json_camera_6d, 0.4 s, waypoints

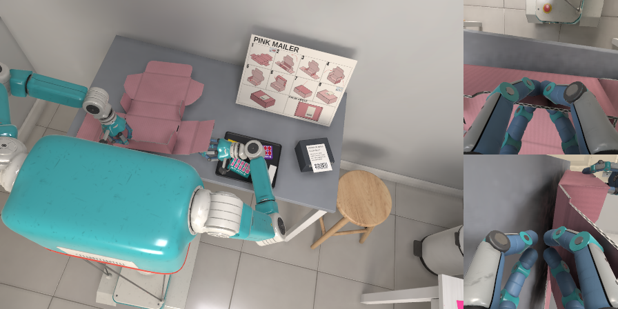R -118 -23 1319, -95 -5 30, -4 -95 -30, 13, tips 0 -13 123, 13 0 123, 0 13 123, -14 0 123. L -396 -51 1276, 19 56 81, -79 57 -21, 2, tips 0 6 123, 6 0 122, 0 -9 122, -10 0 121. Base. Camera 1256, 10 -42 -90
{"right": {"position": [-0.118, -0.023, 1.319], "rotation": [-0.304, 0.300, -0.904, -0.045, -0.953, -0.301], "gripper": 0.013, "thumb": [0.000, -0.013, 0.123], "index": [0.013, 0.000, 0.123], "middle": [0.000, 0.013, 0.123], "ring": [-0.014, 0.000, 0.123]}, "left": {"position": [-0.396, -0.051, 1.276], "rotation": [0.580, 0.598, -0.553, -0.793, 0.572, -0.213], "gripper": 0.002, "thumb": [0.000, 0.006, 0.123], "index": [0.006, 0.000, 0.122], "middle": [0.000, -0.009, 0.122], "ring": [-0.010, 0.000, 0.121]}, "base": [0.000, 0.000, 0.000]}

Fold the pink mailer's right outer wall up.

{"right": {"position": [-0.153, -0.046, 1.308], "rotation": [-0.305, 0.301, -0.904, -0.046, -0.952, -0.302], "gripper": 0.014, "thumb": [0.000, -0.013, 0.123], "index": [0.014, 0.000, 0.123], "middle": [0.000, 0.015, 0.123], "ring": [-0.014, 0.000, 0.123]}, "left": {"position": [-0.401, -0.033, 1.306], "rotation": [0.569, 0.659, -0.491, -0.796, 0.592, -0.128], "gripper": 0.000, "thumb": [0.000, -0.012, 0.111], "index": [-0.018, 0.000, 0.104], "middle": [0.000, 0.014, 0.105], "ring": [0.010, 0.000, 0.106]}, "base": [0.000, 0.000, 0.000]}
